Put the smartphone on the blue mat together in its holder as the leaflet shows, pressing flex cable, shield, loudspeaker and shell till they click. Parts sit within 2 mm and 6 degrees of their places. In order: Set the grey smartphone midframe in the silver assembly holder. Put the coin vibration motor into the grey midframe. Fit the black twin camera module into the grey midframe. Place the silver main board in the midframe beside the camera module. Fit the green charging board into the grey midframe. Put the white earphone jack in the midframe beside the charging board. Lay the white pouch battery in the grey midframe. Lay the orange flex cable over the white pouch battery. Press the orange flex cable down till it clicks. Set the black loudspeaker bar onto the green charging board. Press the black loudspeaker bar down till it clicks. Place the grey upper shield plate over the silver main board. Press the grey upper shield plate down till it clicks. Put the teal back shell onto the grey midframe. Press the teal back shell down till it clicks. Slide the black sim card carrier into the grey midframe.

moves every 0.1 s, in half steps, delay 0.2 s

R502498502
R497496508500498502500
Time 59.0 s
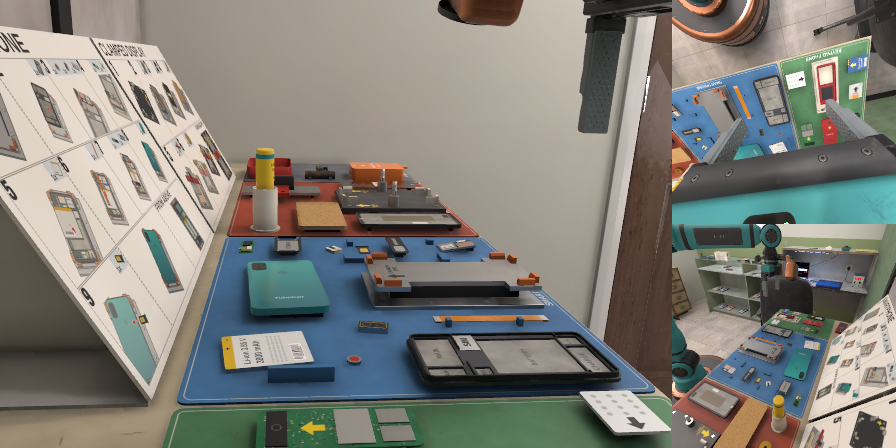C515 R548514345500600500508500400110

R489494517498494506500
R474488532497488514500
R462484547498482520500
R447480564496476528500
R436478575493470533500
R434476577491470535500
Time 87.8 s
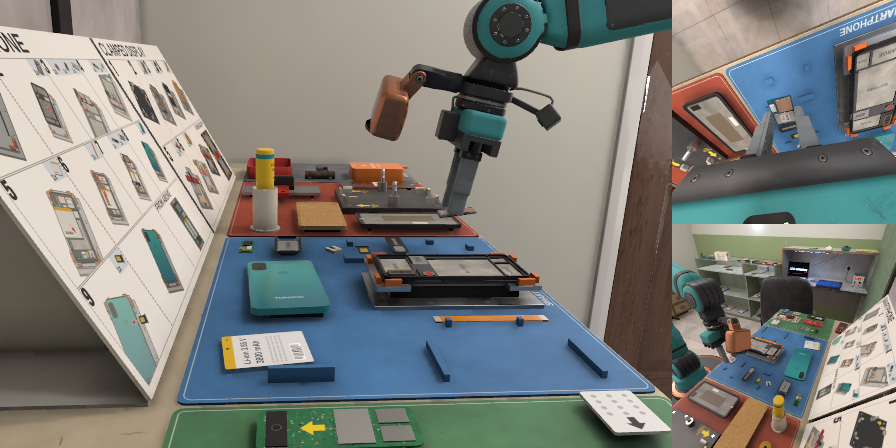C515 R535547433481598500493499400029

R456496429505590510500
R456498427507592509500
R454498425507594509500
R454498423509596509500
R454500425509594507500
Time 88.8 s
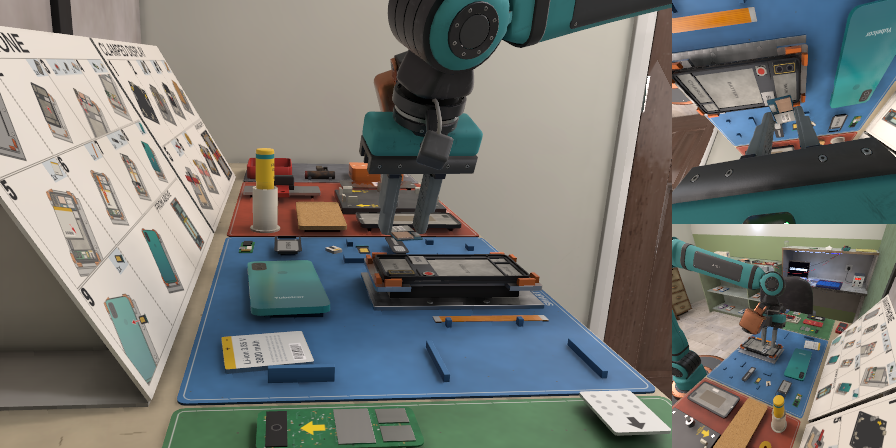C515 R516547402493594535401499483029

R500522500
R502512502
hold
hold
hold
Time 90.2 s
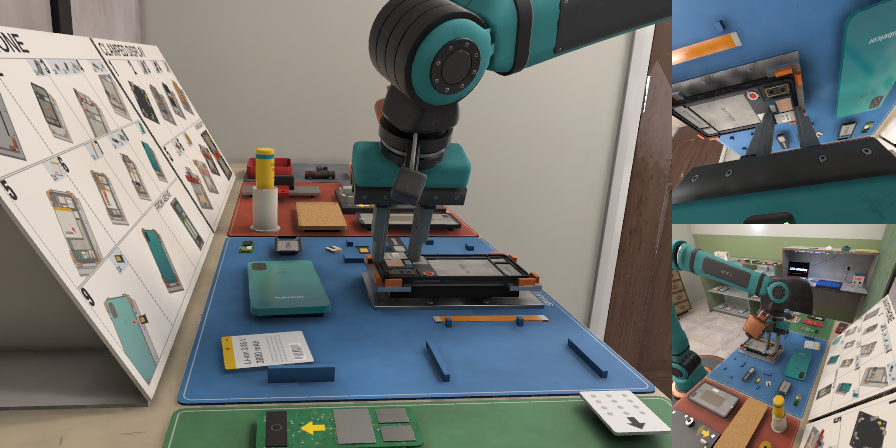C515 R514553400497594535400500491029

hold
R502496502
hold
hold
hold
R502498500
hold
hold
R502498502500500500506
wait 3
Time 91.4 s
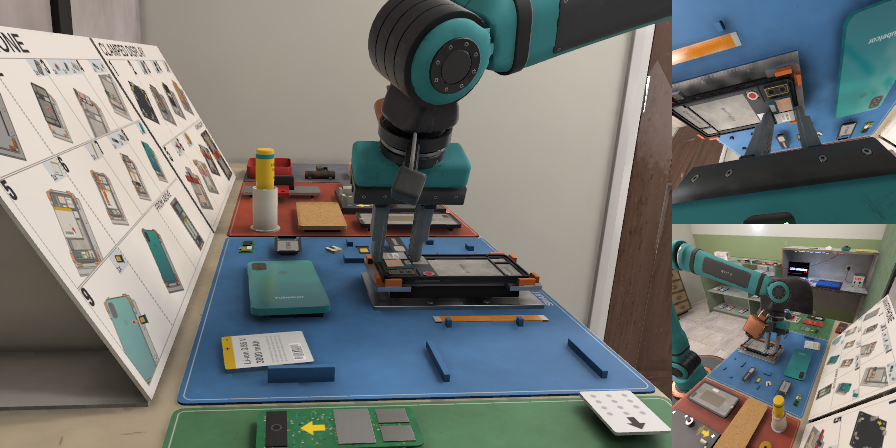C515 R514553400497593535400500491035

hold
R502498500
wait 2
R502480502
R496462504
R472454522502500502500
R441462541506502502489
R411478561508502499500
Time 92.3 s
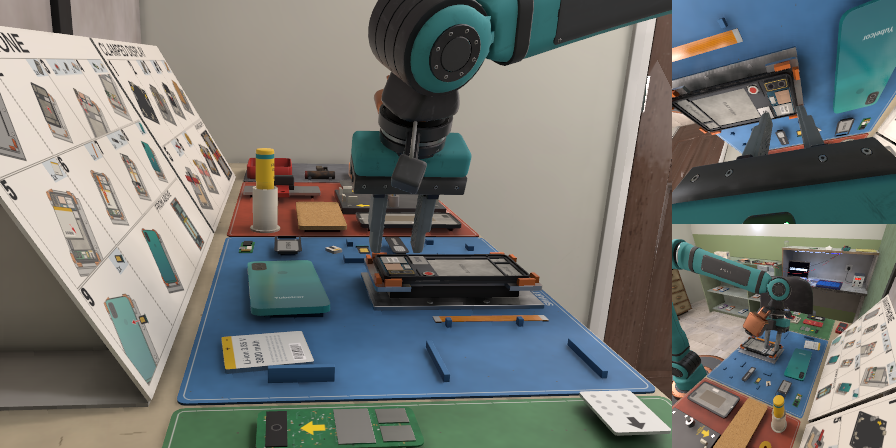C515 R514550400497593535400500491035

R393488573510504499500
R384494579510504501500
R382496584510504501500
R382502582510502501500
R386510579512502501500
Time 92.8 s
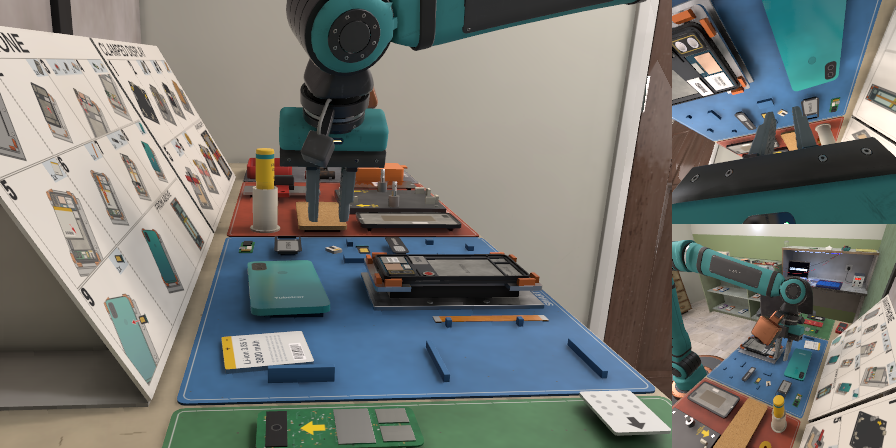C515 R493546414498591541400500494024

R401528568510502501500
R420546556508502503500
R451550536
R477544518504500502500
R494528504
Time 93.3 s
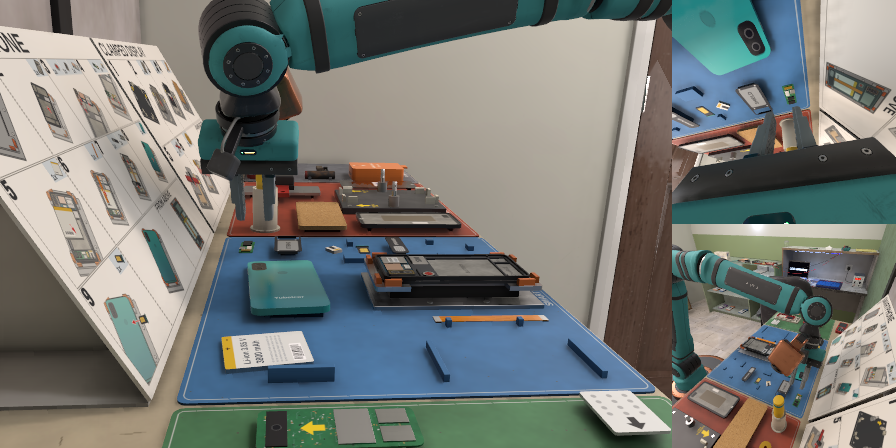C515 R471552430498588547400501495024

R500516500
hold
hold
hold
hold
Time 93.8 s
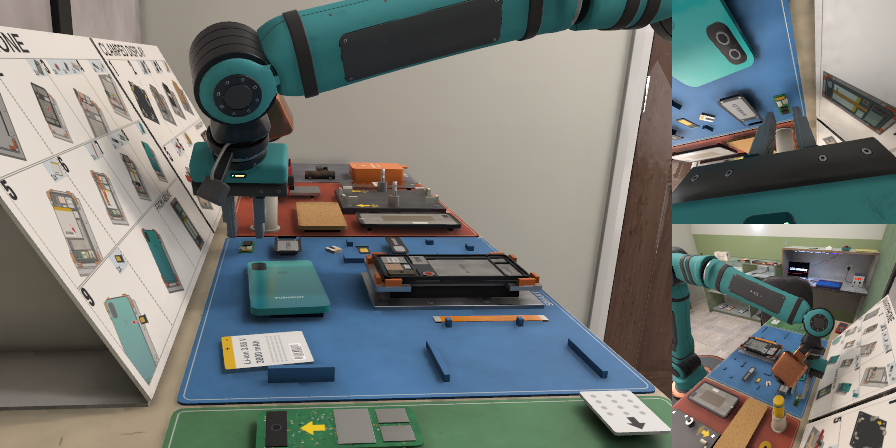C515 R469557431498588548400500495024

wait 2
R502506500
R502512500500498500500
R502518500
R502514500
R502510500
R502506500
hold
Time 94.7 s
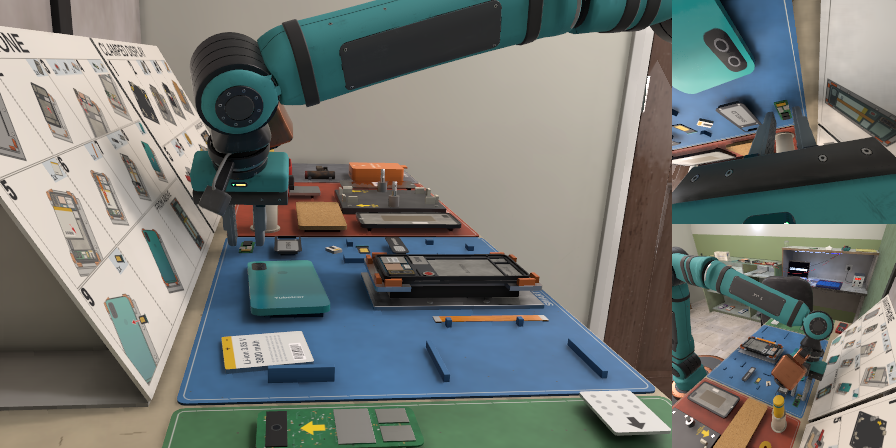C515 R469560431498588548400500495024

hold
hold
R502498500500500500491
hold
hold
R502498502500500500496
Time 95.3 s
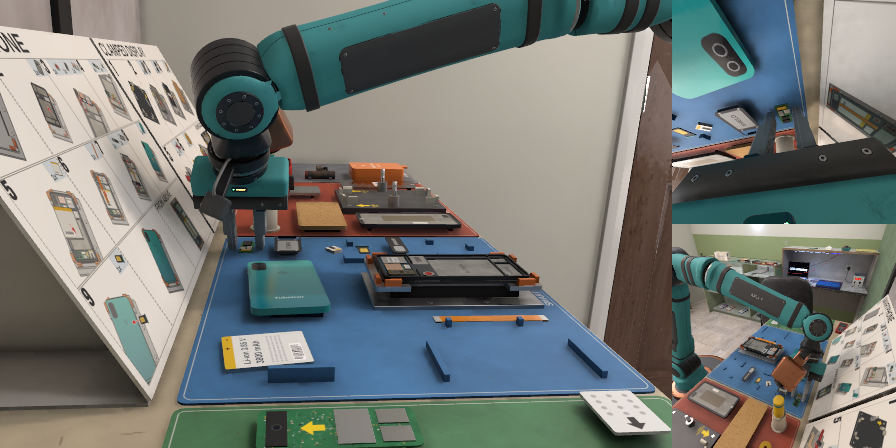C515 R469561431498588548400500495024

hold
hold
R502480500
R502458500500498500500
R508430497500494500500
R516414495498484502500
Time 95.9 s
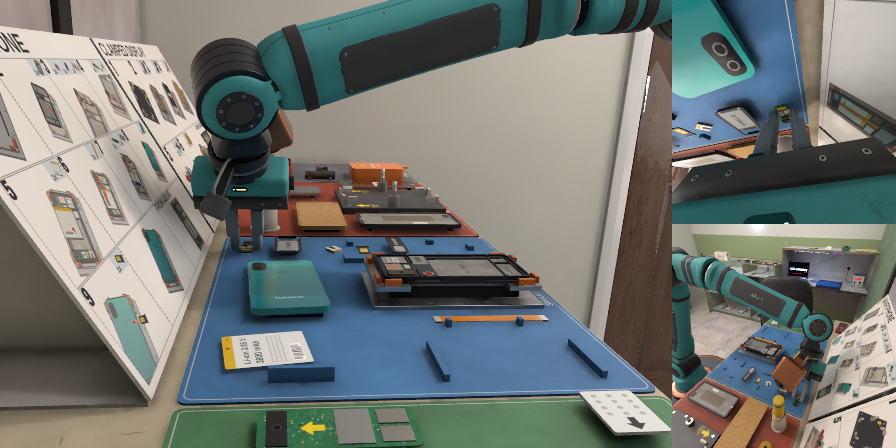C515 R469560431498588548400500494017

R537426485500458500500
R560446475500432500500
R578472468500412500500
R584486465498404502500
R586496465498400502500
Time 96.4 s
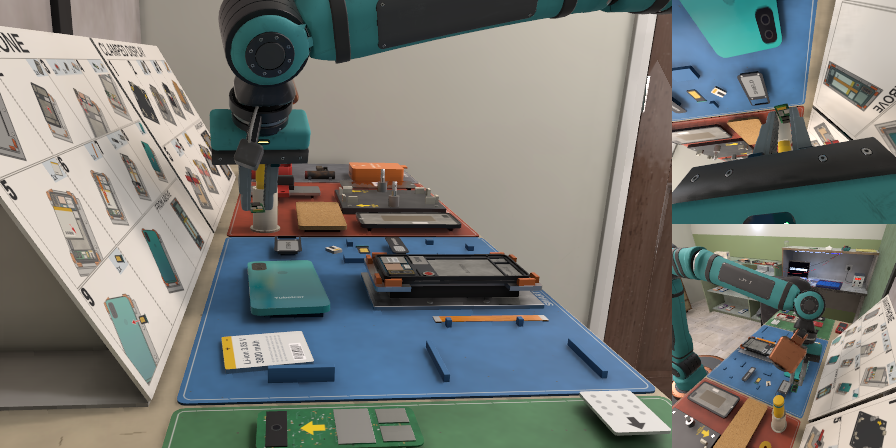C515 R474546429488588546404501473017

R585498463498400502500
R586498465498400500500
R586498465498400500500
R584498465498404500500
R580498468498408500500
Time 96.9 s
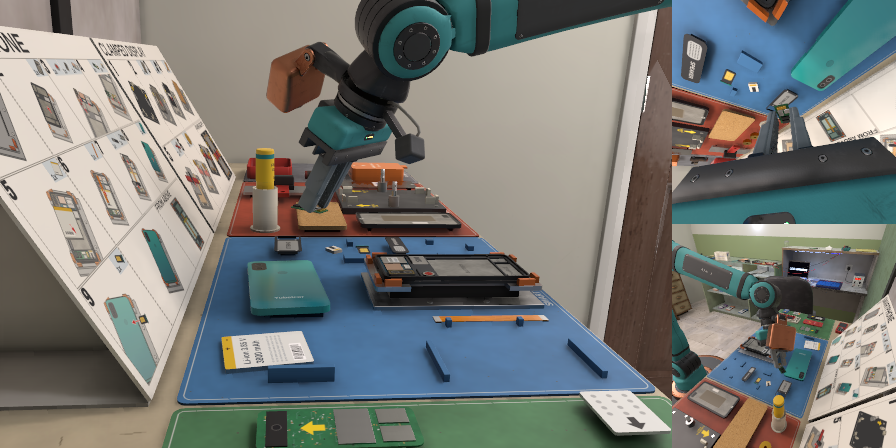C515 R494545420457588522456501410017

R576498468498412500500
R574498468498412500500
R576498468498412500500
R578498468498408500500
R582498465498406498500
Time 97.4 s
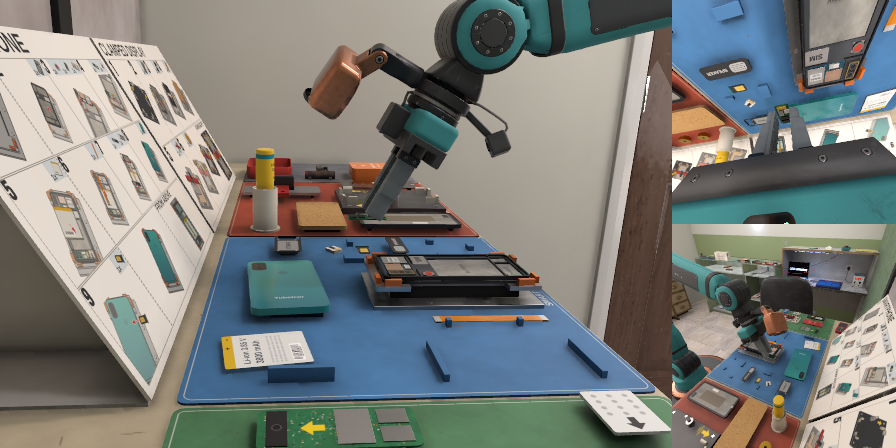C515 R510545413453588493518501402017

R583498463498402498500
R585496463498400498500
R585496463498398498500
R583498463498400496500
R580500466498406496500
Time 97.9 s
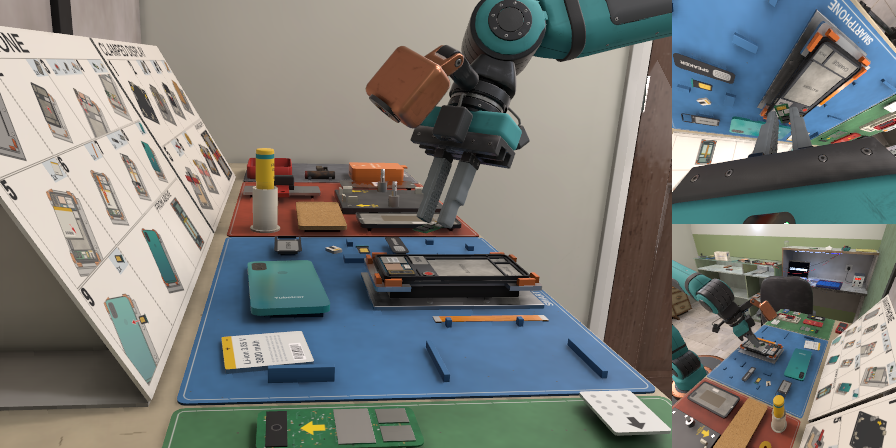C515 R527545406469588463578502438017

R570508470498418496500
R554522478498438496500
R535532485498460496500
R517534493
R508528499
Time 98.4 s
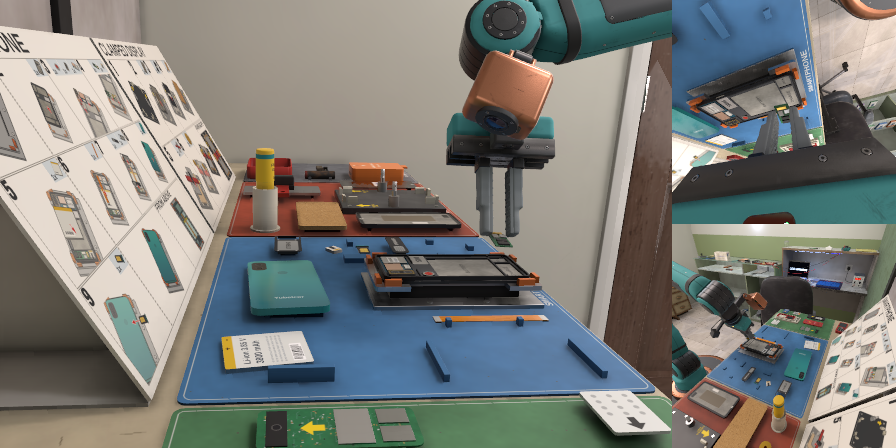C515 R543547399499588452600501500017

R502518502500498500500
hold
R500502500
R502500500
hold
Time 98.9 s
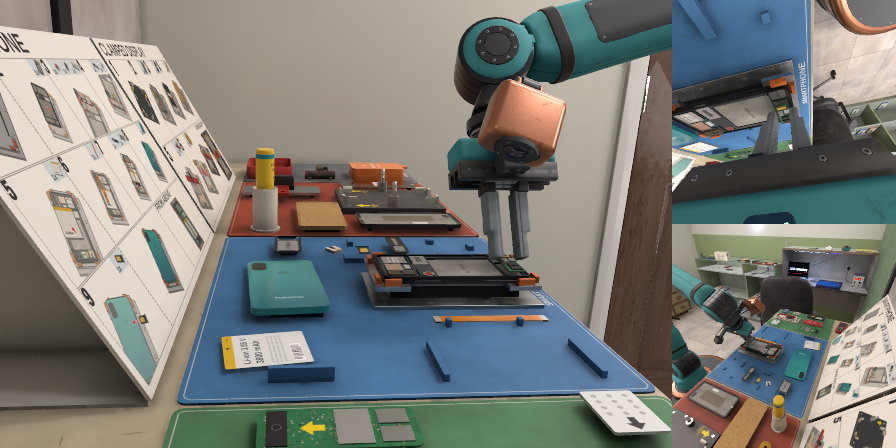C515 R545552398504587452600500509017

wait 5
R500500500500498500500
hold
hold
hold
hold
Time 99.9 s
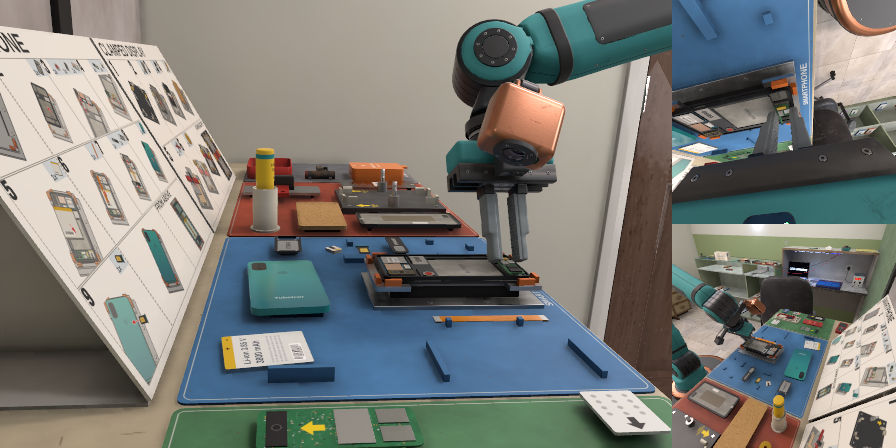C515 R545553398505587452600500510017

R502498500500500500510
R502498500500500500506
hold
hold
hold
hold
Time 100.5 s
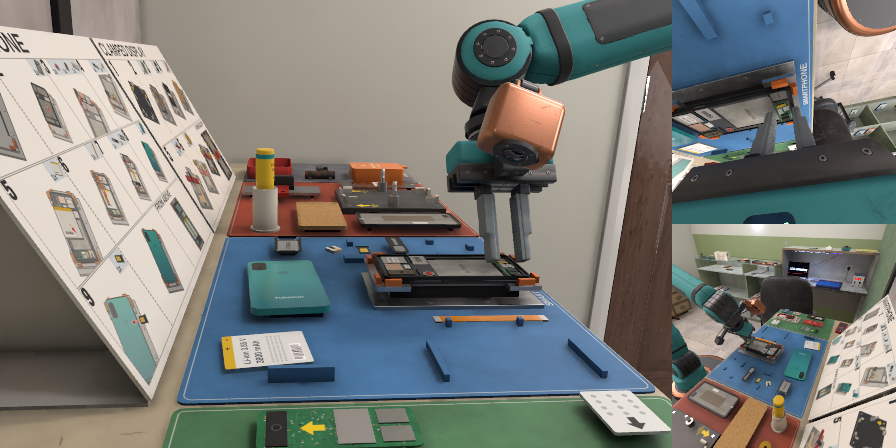C515 R545553398505587452600500510023

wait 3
R502492500
R500486498
R491488493
R481492487
R475498484
R475498486
R483498489
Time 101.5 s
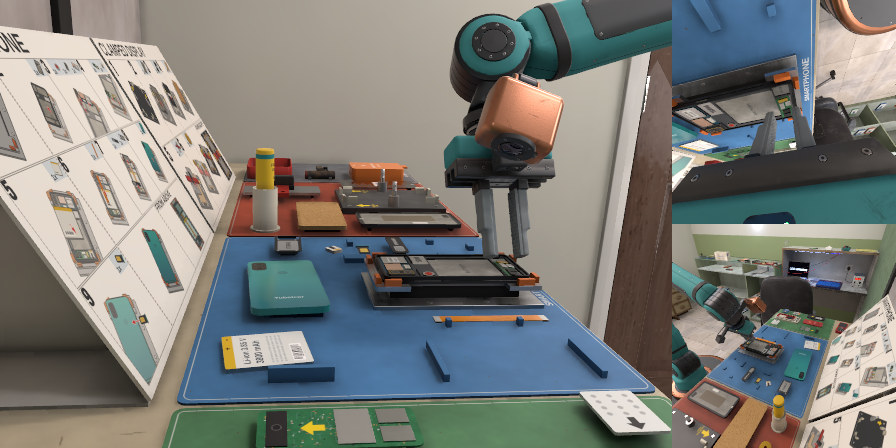C515 R543551396505588452600500510023

hold
hold
R502498500500500502477
hold
R502498500500500500500
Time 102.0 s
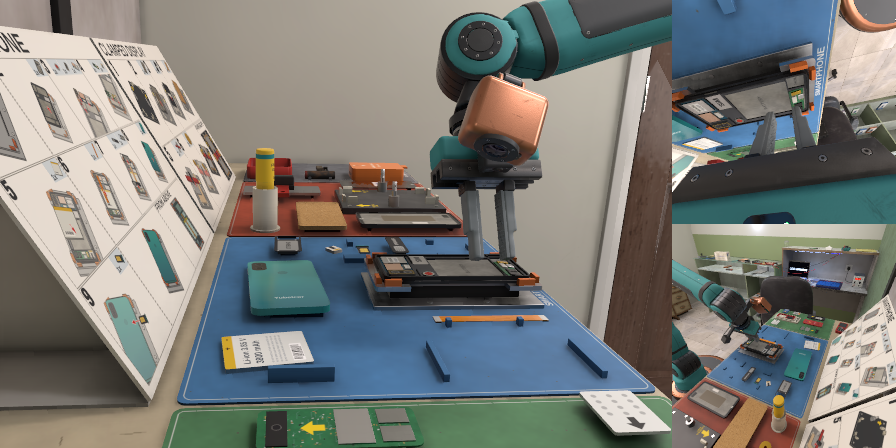C515 R540551395505588452600500510023

hold
hold
R502504502
R502510502
hold
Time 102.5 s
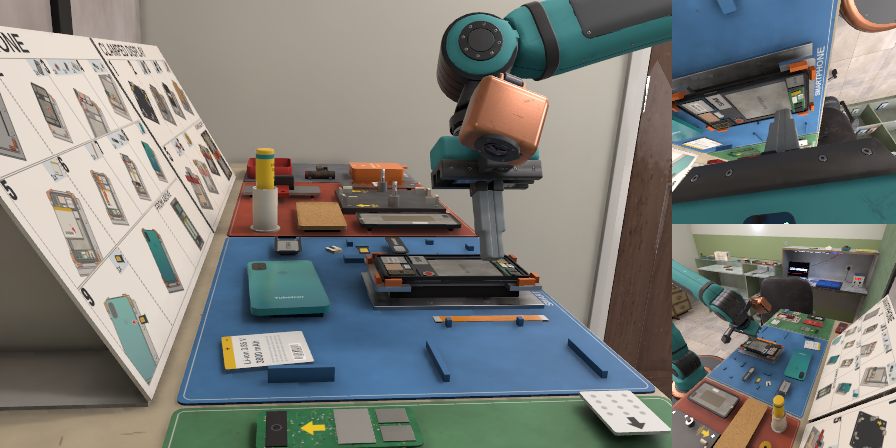C515 R540551395505588452600500510000

R502504500
R504500500
R506500500
R508498501
R508498501
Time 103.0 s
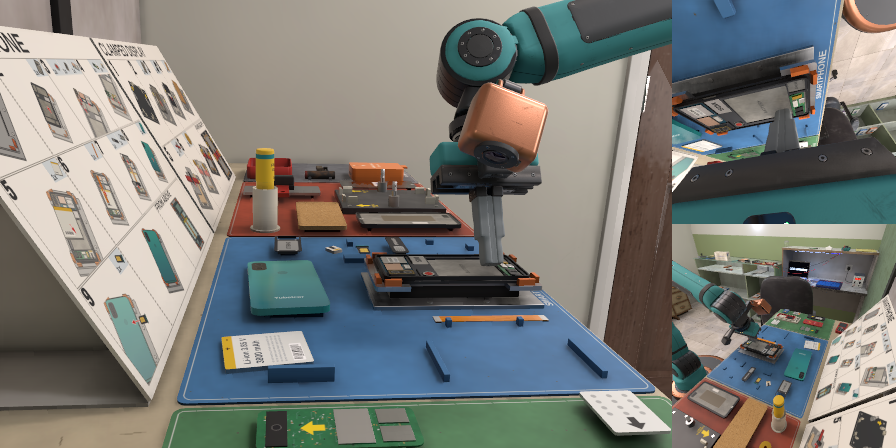C515 R540553395505588452600500510000

hold
R504496500
R502490502
R502484504
R501480508
